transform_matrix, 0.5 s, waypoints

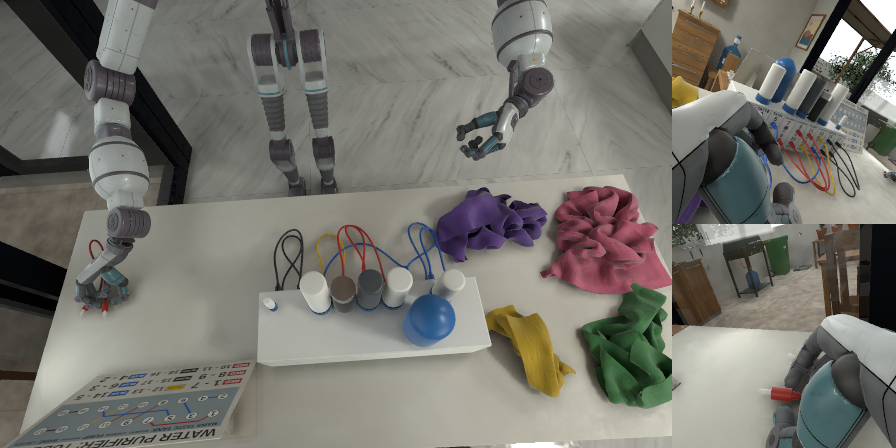R 799 -518 3, 70 5 -71, 16 -98 8, 12, tips 25 36 133, 26 82 136, 9 54 93. L 472 486 189, 8 -90 -43, -98 0 -18, 12, tips 24 -35 133, 26 -81 135, 8 -55 93. Base. Camera 1054 165 970, -43 -2 -90, 5 100 -5
right matrix: 0.698 0.156 0.699 0.799 0.166 -0.985 0.054 -0.518 0.697 0.078 -0.713 0.003; gripper: 0.012; thumb: 0.025 0.036 0.133; index: 0.026 0.082 0.136; middle: 0.009 0.054 0.093
left matrix: -0.161 -0.984 0.079 0.472 -0.437 0.000 -0.899 0.486 0.885 -0.179 -0.430 0.189; gripper: 0.012; thumb: 0.024 -0.035 0.133; index: 0.026 -0.081 0.135; middle: 0.008 -0.055 0.093
base: 0.000 0.000 0.000

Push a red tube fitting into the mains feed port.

right matrix: 0.683 0.173 0.710 0.798 0.229 -0.973 0.017 -0.516 0.694 0.151 -0.704 0.003; gripper: 0.011; thumb: 0.024 0.035 0.133; index: 0.025 0.081 0.135; middle: 0.009 0.054 0.092
left matrix: -0.162 -0.984 0.079 0.473 -0.438 0.000 -0.899 0.485 0.884 -0.180 -0.430 0.191; thumb: 0.025 -0.035 0.133
